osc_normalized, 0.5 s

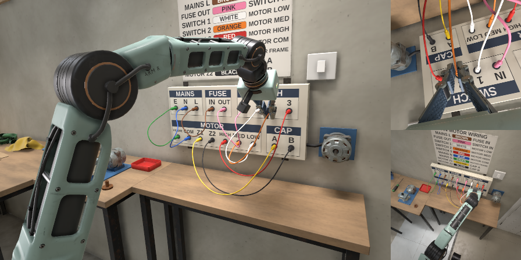R 699 -156 266, 77 0 -63, 0 100 1, 8. Base. Camera -86 -352 412, 83 50 -23, 50 -86 -6

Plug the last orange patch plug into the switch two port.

[0.109, -0.002, 0.001, -0.001, -0.021, -0.001, 0.87, -0.003, 0.000, -0.001]
